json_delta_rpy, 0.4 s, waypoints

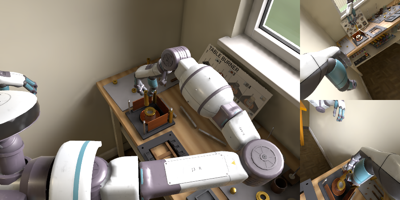R 553 -355 254, 2 0 -100, 49 87 1, 9, tips 21 43 153, 34 72 154, 9 73 154. L 501 170 257, 1 0 -100, -49 87 -1, 58, tips 21 -19 153, 30 -97 154, 6 -97 155. Base. Camera -247 -382 1100, 66 1 -75, 1 -100 0

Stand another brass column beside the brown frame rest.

{"right": {"position": {"x": -64.5, "y": 6.6, "z": 1.5}, "rotation": {"roll": -0.1, "pitch": 0.6, "yaw": 15.1}, "grip": 0.00, "thumb": {"thumb_x": 1.7, "thumb_y": 12.8, "thumb_z": -4.0}, "index": {"index_x": -1.6, "index_y": -7.3, "index_z": -2.6}, "middle": {"middle_x": -0.3, "middle_y": -5.6, "middle_z": -2.3}}, "left": {"position": {"x": 0.2, "y": 0.0, "z": 0.1}, "rotation": {"roll": 0.1, "pitch": 0.0, "yaw": 0.0}, "thumb": {"thumb_x": 0.1, "thumb_y": 0.3, "thumb_z": 0.0}, "index": {"index_x": 0.0, "index_y": 0.4, "index_z": 0.1}, "middle": {"middle_x": 0.0, "middle_y": 0.3, "middle_z": -0.6}}}
